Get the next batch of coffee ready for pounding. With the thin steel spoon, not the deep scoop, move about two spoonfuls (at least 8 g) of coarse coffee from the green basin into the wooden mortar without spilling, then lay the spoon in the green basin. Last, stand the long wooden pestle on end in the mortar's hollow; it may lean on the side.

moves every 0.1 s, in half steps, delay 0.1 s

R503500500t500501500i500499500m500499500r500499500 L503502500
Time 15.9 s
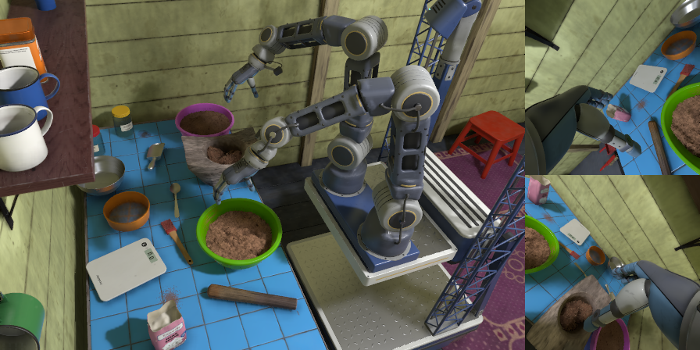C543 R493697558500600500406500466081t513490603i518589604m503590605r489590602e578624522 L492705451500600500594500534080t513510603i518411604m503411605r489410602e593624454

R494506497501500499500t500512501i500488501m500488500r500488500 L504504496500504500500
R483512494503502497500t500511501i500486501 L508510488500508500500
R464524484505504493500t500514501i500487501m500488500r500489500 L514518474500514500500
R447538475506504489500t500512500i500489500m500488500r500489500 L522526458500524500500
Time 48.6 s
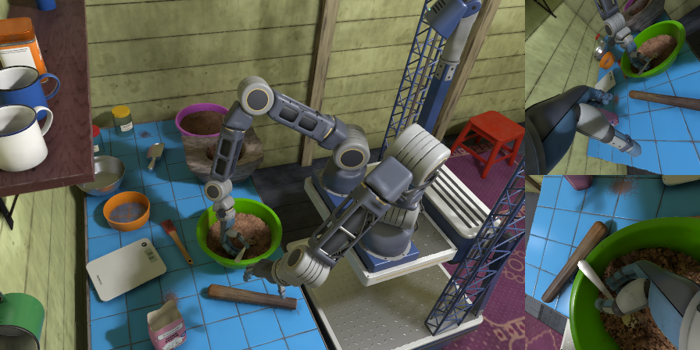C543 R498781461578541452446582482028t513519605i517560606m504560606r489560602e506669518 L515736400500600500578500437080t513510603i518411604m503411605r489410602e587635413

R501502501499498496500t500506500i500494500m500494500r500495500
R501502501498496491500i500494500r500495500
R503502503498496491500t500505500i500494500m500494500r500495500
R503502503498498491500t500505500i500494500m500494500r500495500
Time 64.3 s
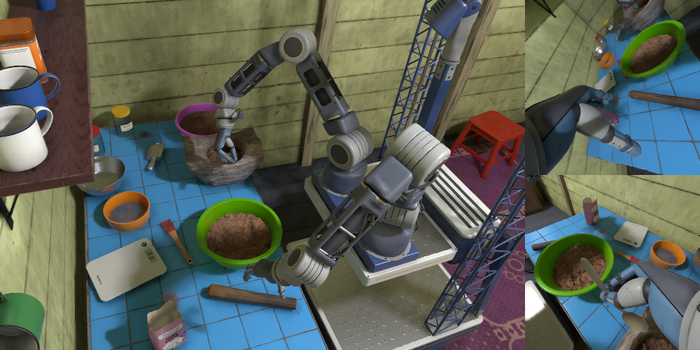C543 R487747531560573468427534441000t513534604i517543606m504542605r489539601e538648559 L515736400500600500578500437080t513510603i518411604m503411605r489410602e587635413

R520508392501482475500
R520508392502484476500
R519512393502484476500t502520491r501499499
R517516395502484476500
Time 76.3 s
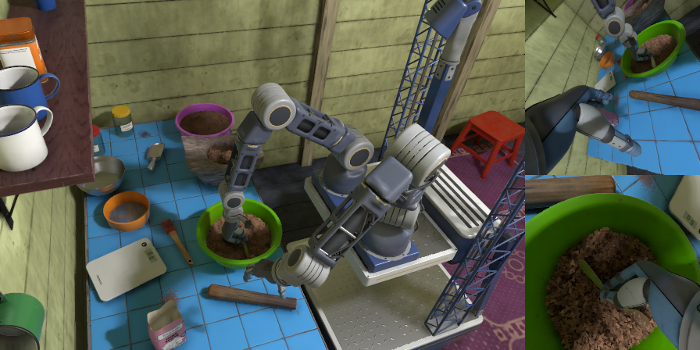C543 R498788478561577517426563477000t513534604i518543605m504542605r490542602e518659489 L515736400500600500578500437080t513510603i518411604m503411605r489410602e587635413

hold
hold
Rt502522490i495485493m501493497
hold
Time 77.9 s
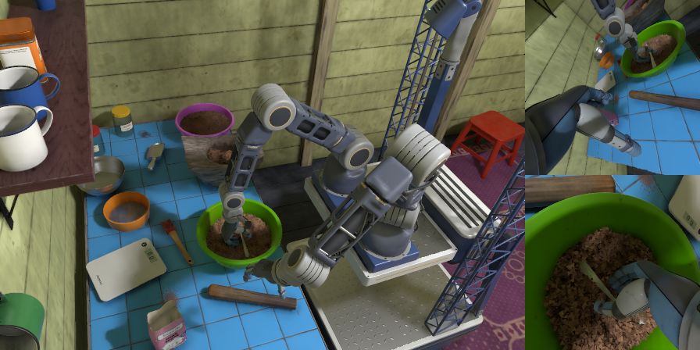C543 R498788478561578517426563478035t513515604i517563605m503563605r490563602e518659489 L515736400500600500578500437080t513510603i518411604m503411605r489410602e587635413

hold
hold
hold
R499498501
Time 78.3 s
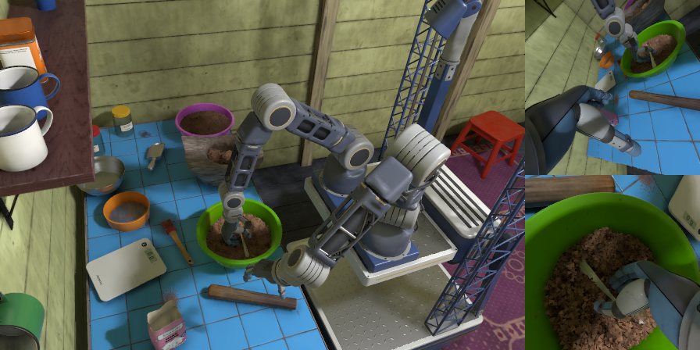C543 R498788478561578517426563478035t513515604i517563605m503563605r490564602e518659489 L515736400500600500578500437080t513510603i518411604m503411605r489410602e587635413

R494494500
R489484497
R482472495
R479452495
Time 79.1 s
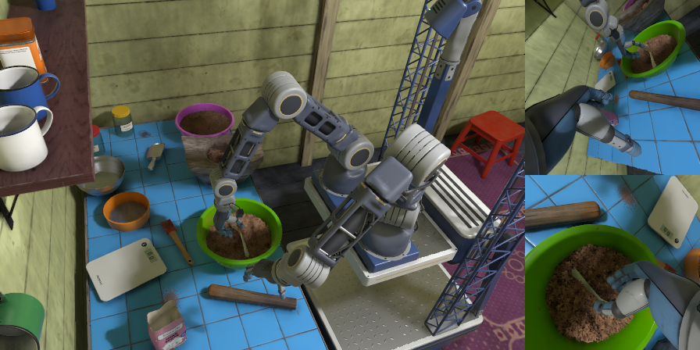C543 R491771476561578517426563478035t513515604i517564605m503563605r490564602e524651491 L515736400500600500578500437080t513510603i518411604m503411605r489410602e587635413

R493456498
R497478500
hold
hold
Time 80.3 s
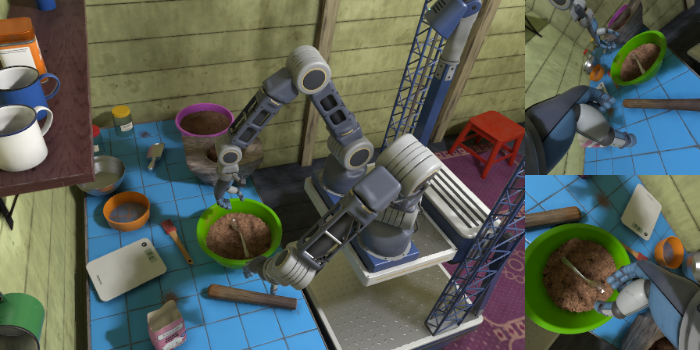C543 R491750489555583513419556484035t513515604i517564605m503563605r490564602e540637500 L513742407501600500561500421061t513498605i518424606m503423605r490423602e583639409

R510440591499514514500 L489530538499538501500t500487500i500506500m500504500
R512450595502512514500 L489530538500538500500t500504500i500498500m500501500
R512456598502512514500 L489532538500538500500m500499500
R511460601501514513500 L489532538500538500500m500498500
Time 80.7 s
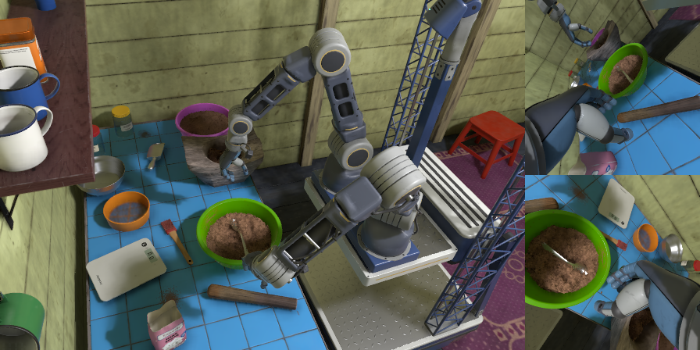C543 R493738508546588508412547493035t513515604i517564605m503563605r490564602e554629510 L510748415500600500536500407052t513491605i518427606m504426605r490424602e576644406

R511460604501514513500 L489530538500538500500m500499500
R511462604502512514500 L489530538500538500500
R513462602502512514500 L489532538501538501500
R513460602501512513500 L489538535501536501500
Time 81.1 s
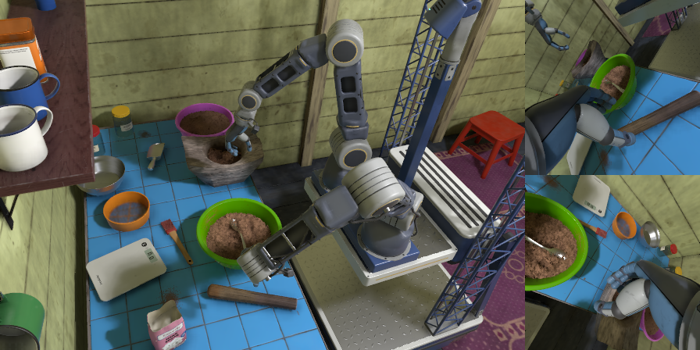C543 R495729530538593505407538502035t513515604i517564605m503563605r490564602e564625517 L507755423500600500509500400059t513497605i518425606m503425605r490424602e567650404

R513460602499512514500 L492548529500530500500
R511462604501514516500 L493564522500522500500
R511462601502514514500 L497578514500514500500
R511462601501512513500 L500586506
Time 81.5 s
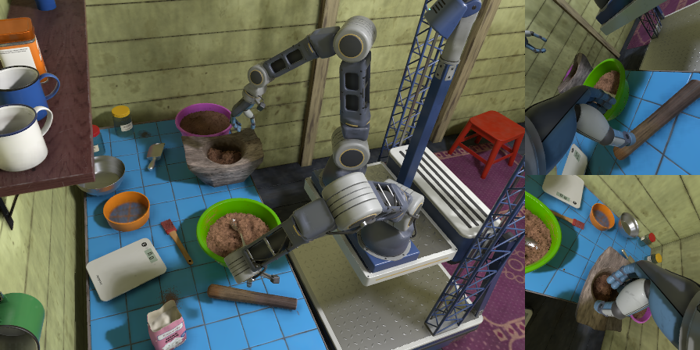C543 R497721552528596502405527512035t513515604i517564605m503563605r490564602e572624521 L505767428500600500488500401059t513497605i518425606m503425605r490424602e557659402

R513462602501512513500 L503584503e457566485
R513462602502512514500 L501566501
R513462602502512514500 L500542500
R513462602499514514500 L503520500
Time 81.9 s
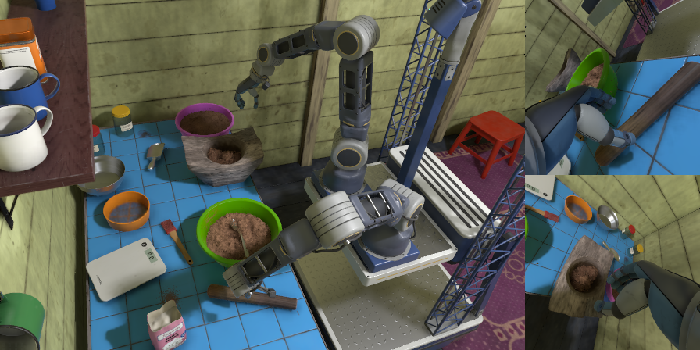C543 R499712573518598501404518520035t513515604i517564605m503563605r490564602e573624524 L505782429500600500487500401059t513497605i518425606m503425605r490424602e550670399

R513464602499514514500 L503506500
R513462602502512514500
R511464601502512514500
R512466592501512513500 L501500501
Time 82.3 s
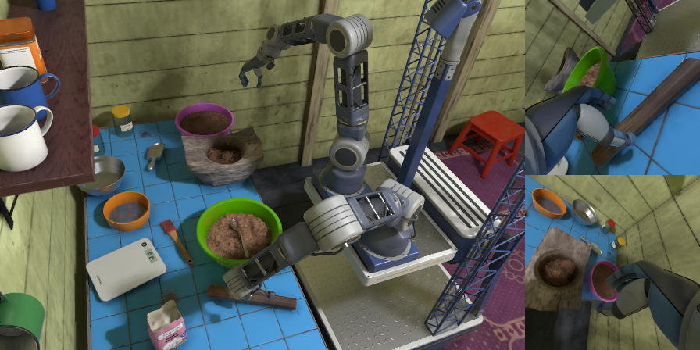C543 R501704595508600500405507529035t513515604i517564605m503563605r490564602e569625529 L505784429500600500487500401059t513497605i518425606m503425605r490424602e549672399

R511472580500510511500
R509478560500508508500
R506488538501506504500
R503494519
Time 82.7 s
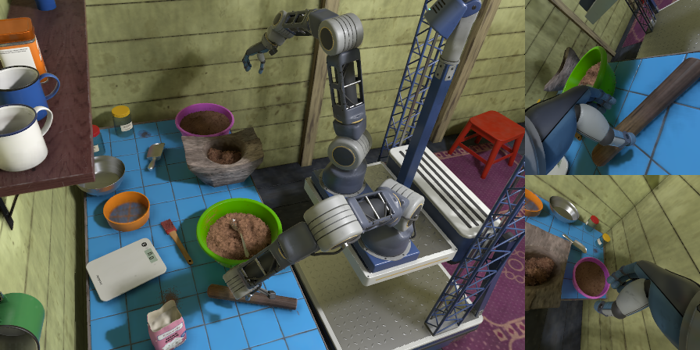C543 R503698610501600500407501536035t513515604i517564605m503563605r490564602e564627535 L505784429500600500487500401059t513497605i518425606m503425605r490424602e549672399

R503500506501500501500
hold
hold
hold
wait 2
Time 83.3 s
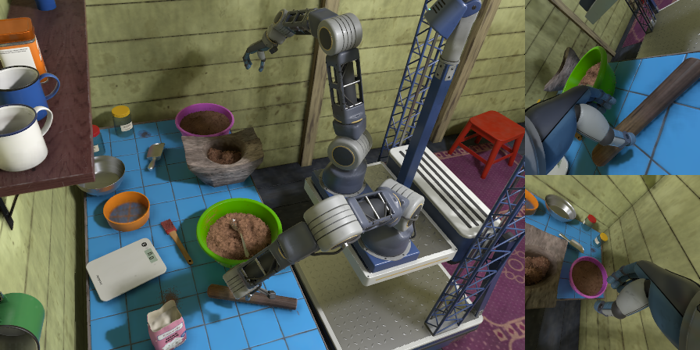C543 R503698612500600500407500536035t513515604i517564605m503563605r490564602e564627536 L505784429500600500487500401059t513497605i518425606m503425605r490424602e549672399

R501502499
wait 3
L503510500t500496500i500504500m500505500r500505500
L500522500
L499538499
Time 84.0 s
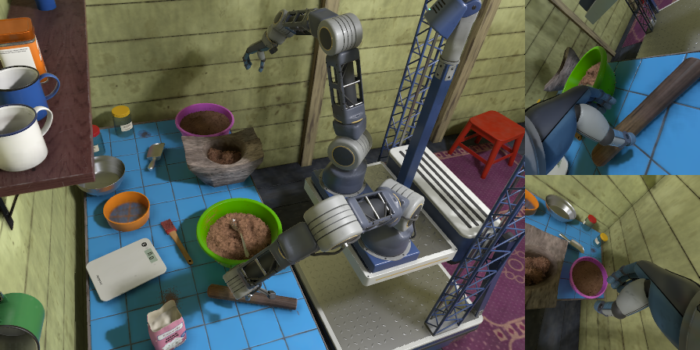C543 R503698611500600500407500536035t513515604i517564605m503563605r490564602e564627536 L505784429500600500487500401058t513496605i518426606m503426605r490425602e549673398

L499548499t500500499i500499500m500501500r500502500
L501548499t500489499i500505499m500503499
L503540500t500498500i500502500m500501500
L500528500t501487499i500508499m500504499
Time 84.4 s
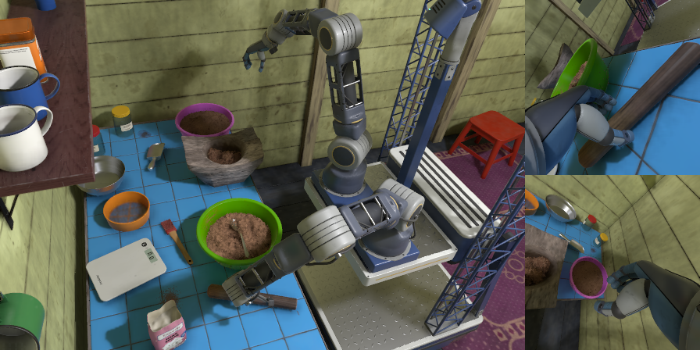C543 R503698611500600500407500536035t513515604i517564605m503563605r490564602e564627536 L505793428500600500487500401049t513492604i518429605m504430605r490429602e546680397

L500516500t500503500i500499500m500499500
L501508501
hold
hold
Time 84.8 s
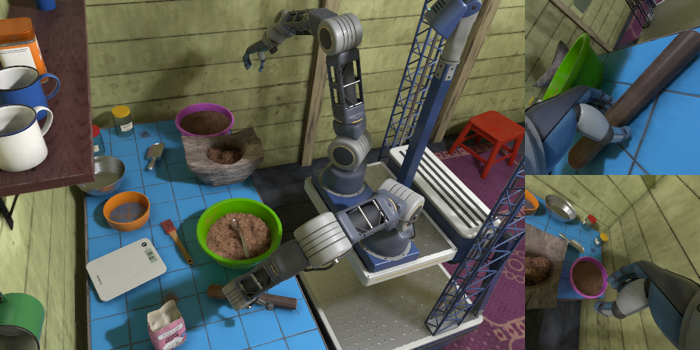C543 R503698611500600500407500536035t513515604i517564605m503563605r490564602e564627536 L504797428500600500487500401044t513488604i518432605m504431605r490430602e545683396

hold
Lt500495500i500505500m500505500r500505500
hold
Lt500495500i500505500r500505500
Lt500496500i500505500m500504500r500505500
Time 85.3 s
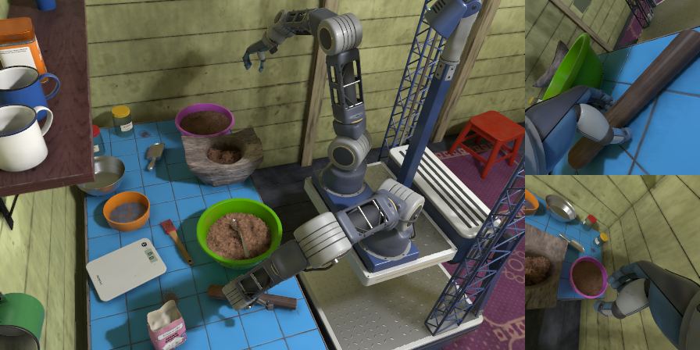C543 R503698611500600500407500536035t513515604i517564605m503563605r490564602e564627536 L504797428500600500487500401041t513487604i518434605m504434605r490433602e544683396

Lt500496500i500505500m500504500r500505500
Li500505500m500504500r500505500
Lt500501500i500499500m500504500r500501500
Lt500499500i500501500m500499500
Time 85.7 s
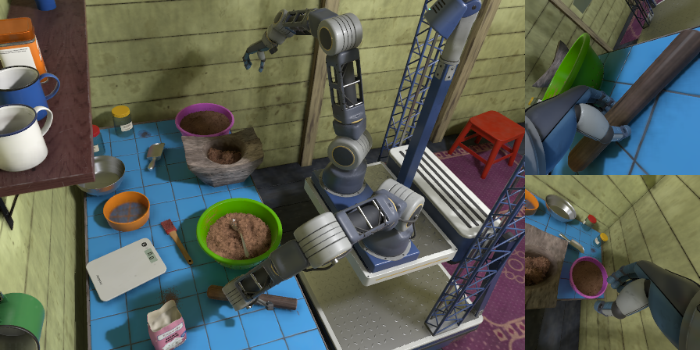C543 R503698611500600500407500536035t513515604i517564605m503563605r490564602e564627536 L504797429500600500487500401034t513485604i518439605m504438605r490438602e544683396

Lt501483496i500509498m500503499r500502499
Lt503468489i499518495m500507497r500505499
Lt504460482i499523492m500512496r500506499
Lt504462483
Lt504462483i500524491m500513496r501507499
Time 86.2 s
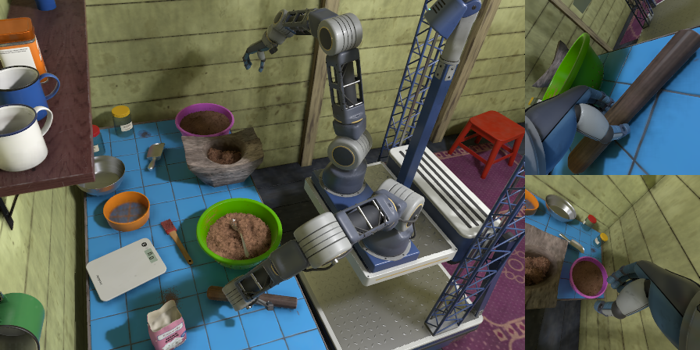C543 R503698611500600500407500536035t513515604i517564605m503563605r490564602e564627536 L504798428500600500487500401030t513482604i517439605m503439604r489438602e544683396

hold
Lt503462483
Li500524492r500507498
hold
hold
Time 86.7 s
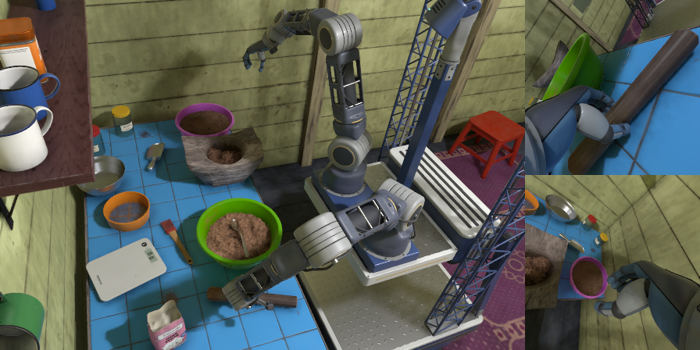C543 R503698611500600500407500536035t513515604i517564605m503563605r490564602e564627536 L504797429500600500487500401030t514482604i518440605m503440604r489440602e544683396

L503494500
L501488501
L501470504501500499500
L500450508502500496500
L498424513502498493500
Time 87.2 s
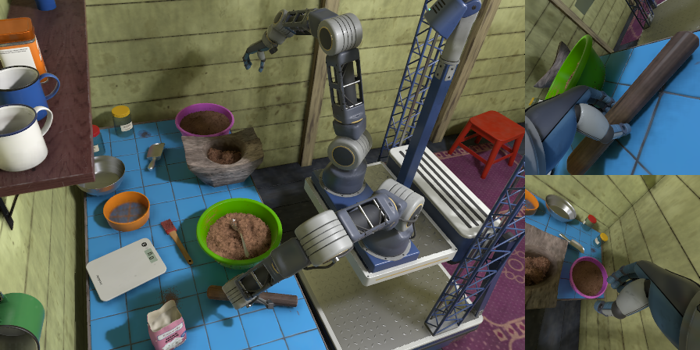C543 R503698611500600500407500536035t513515604i517564605m503563605r490564602e564627536 L504795429501600501487501401030t514482604i518440605m503440604r489440602e545681396

L498408518503496489500
L498398521505494487500t501461482m501511497r501506499
L497394527506494486500e508448536
L494400538506492483500
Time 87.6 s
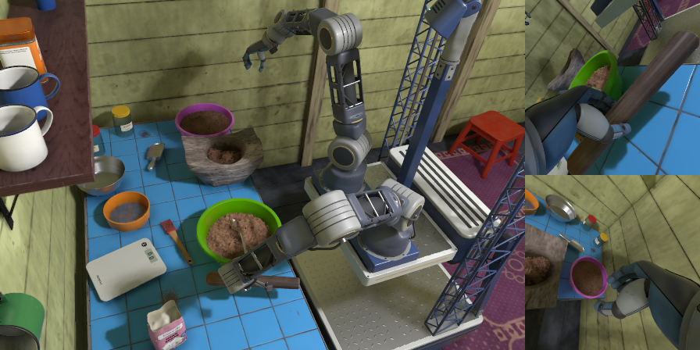C543 R503698611500600500407500536035t513515604i517564605m503563605r490564602e564627536 L504776432508600503490504401030t514482604i518440605m503440605r489440602e549669401

L492414551506492480500
L490430569509490478500
L488442584510488475500
L488452596511488474500
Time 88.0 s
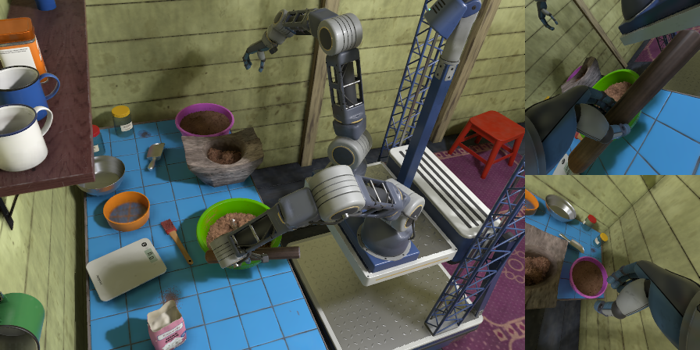C543 R503698611500600500407500536035t513515604i517564605m503563605r490564602e564627536 L503758443521597509497510401030t513482604i518440605m503439605r490439602e550659410

L487456599511488471500
L487458601511488471500
L487458601511488471500
L487458601512486472500
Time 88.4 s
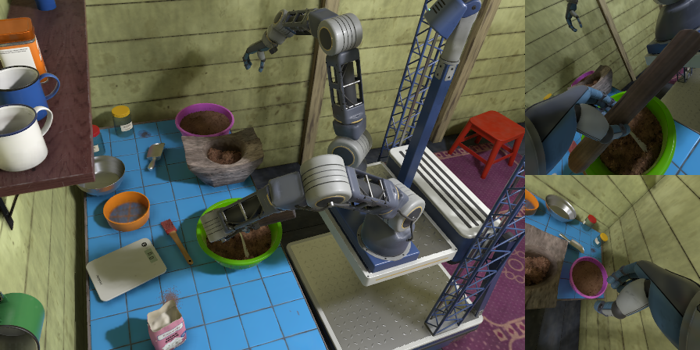C543 R503698611500600500407500536035t513515604i517564605m503563605r490564602e564627536 L500747464540590519509516402030t513482604i518440605m503439605r490439602e544659418

L487458599511486474500
L489458600510488472500
L487458601511488471500
R503502500 L487460601512488472500
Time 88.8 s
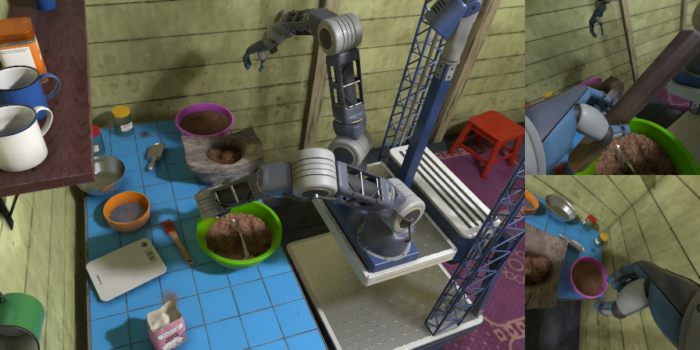C543 R503698611500600500407500536035t513515604i517564605m503563605r490564602e564627536 L498738486556578529522521405030t513482604i518440605m503439605r490439602e539661426

L489462600511488474500
L490468602510488475500e467526547
L490478604508488476500
L490488607508490479500
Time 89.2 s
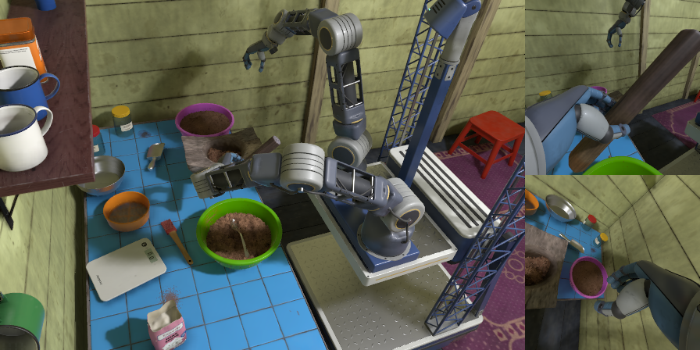C543 R503698611500600500407500536035t513515604i517564605m503563605r490564602e564627536 L496730509567562540534522409030t512482604i518440605m503439605r490439602e534665435

L488496609508490482500
L488500609508492482500
L488502609508492482500
L490502610506490483500
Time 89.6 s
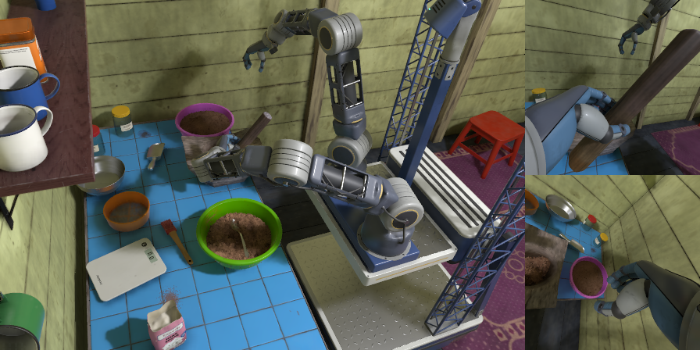C543 R503698611500600500407500536035t513515604i517564605m503563605r490564602e564627536 L493728532573549548543521412030t512482604i518440605m503439605r490439602e527672446

L490502610506490483500
L490502610506492483500
L490502607508492482500
L492502600508492485500
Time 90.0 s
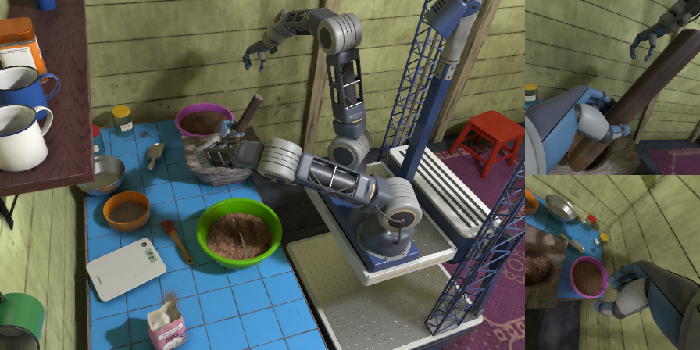C543 R503698611500600500407500536035t513515604i517564605m503563605r490564602e564627536 L490728556575537554551519416030t512482604i518440605m503439605r490439603e523682460

L492502586506492486500
L496500564505494490500
L498500542503496494500
L499500520t505461482
